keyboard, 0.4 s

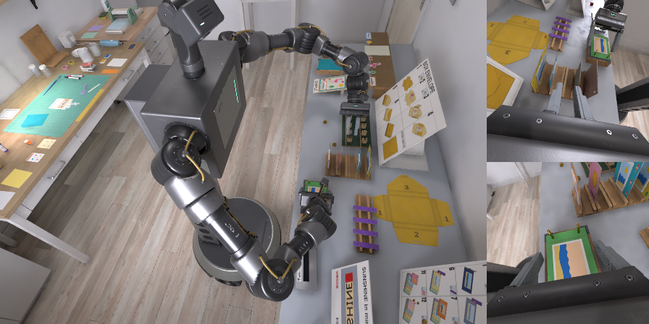R 177 970 574, 15 65 75, 98 0 -20, 98. L 355 881 801, -17 65 -74, -97 0 22, 22. Base. Camera 1018, -9 79 61, 99 12 0

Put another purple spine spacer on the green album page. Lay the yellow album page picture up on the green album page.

R> d22 r45 s11
